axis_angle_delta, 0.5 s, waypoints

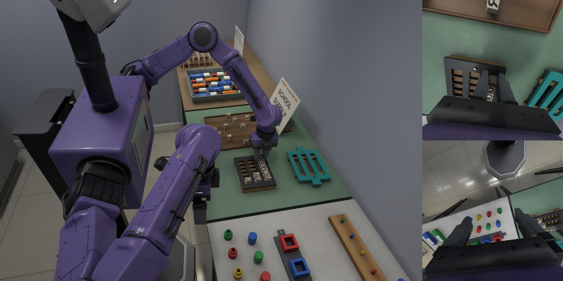R 298 -199 236, 0 0 -100, 0 100 0, 94. L 535 132 46, 0 0 -100, 99 13 0, 22. Base. Camera 307 -588 819, 3 73 -69, 100 -3 1

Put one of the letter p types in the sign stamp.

right position: 0.1 0.0 0.0
left position: 0.2 0.4 1.7; rotation: -0.18 -0.21 0.96 1.6; gripper: 2.7
base: 0.0 0.0 0.0
